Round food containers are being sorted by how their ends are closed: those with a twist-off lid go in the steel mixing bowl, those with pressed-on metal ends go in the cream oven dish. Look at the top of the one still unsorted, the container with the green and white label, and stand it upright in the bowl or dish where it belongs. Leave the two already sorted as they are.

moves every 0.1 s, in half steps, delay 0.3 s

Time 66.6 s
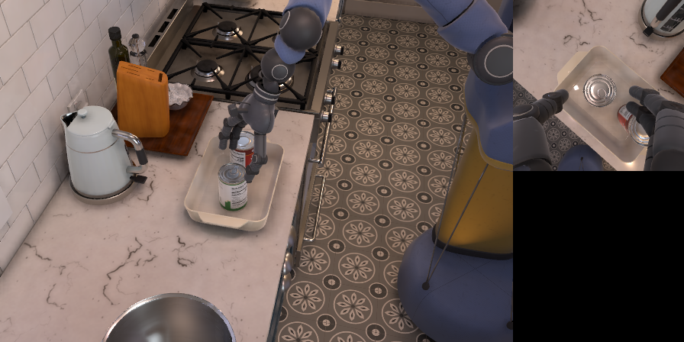C545 R495724488466593484458500591103t500436677i515562678m485562678e564610598

hold
hold
hold
hold
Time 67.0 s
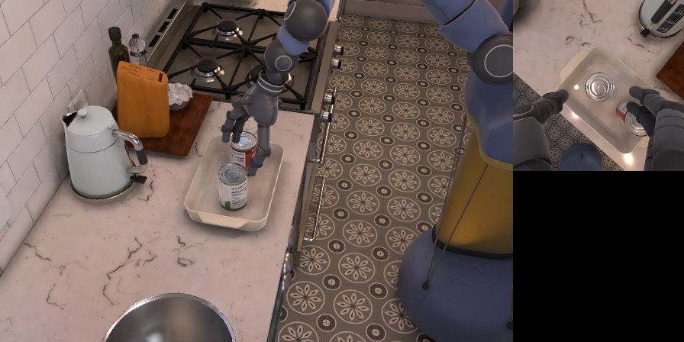C545 R497721488466593484458500591103t500436677i515562678m485562678e566608599

hold
hold
hold
hold
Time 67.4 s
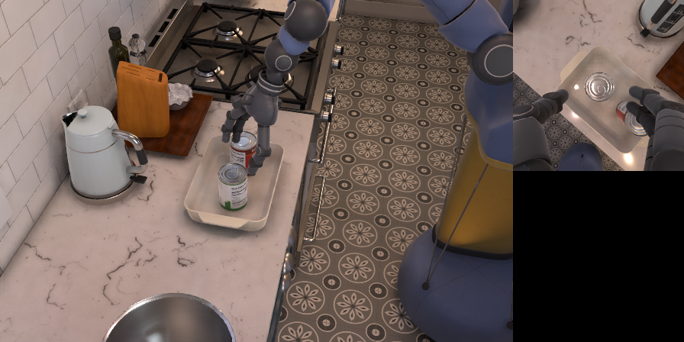C545 R497721489466593484458500591103t500436677i515562678m485562678e566608599

hold
hold
hold
hold
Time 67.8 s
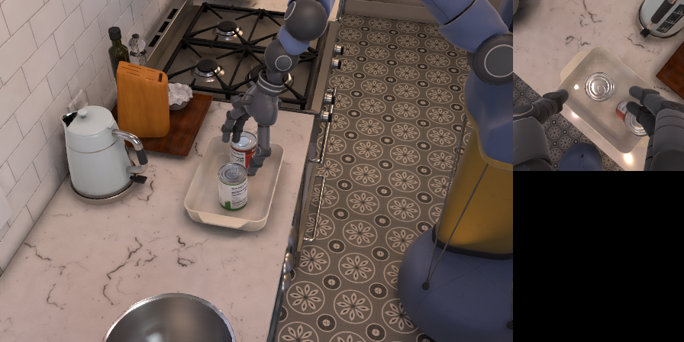C545 R497721489466593484458500591103t500436677i515562678m485562678e566608599

done
